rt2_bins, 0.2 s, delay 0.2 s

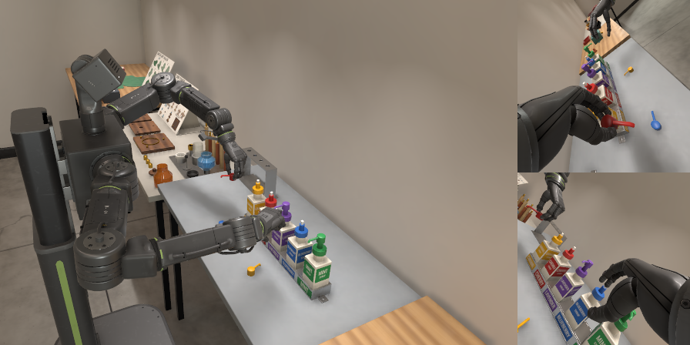R 421 -423 202, 45 27 -85, 74 43 53, 45, tips 13 11 105, 20 69 105, 5 68 106, -8 34 55, -18 33 50. L 471 -68 192, -1 1 -100, -27 96 1, 18, tips 13 -23 105, 20 -54 106, 6 -53 105, -8 -35 50, -18 -34 45. Base. Camera -46 -1177 829, 43 78 -45, 88 -47 4

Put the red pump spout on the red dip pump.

0 128 128 128 128 128 128 112 128 128 128 128 128 128 128 128 128 128 128 128 128 128 128 143 96 133 128 128 152 242 128 128 128 128 128 128 128 128 128 128 128 128 128 128 128 128 128 128
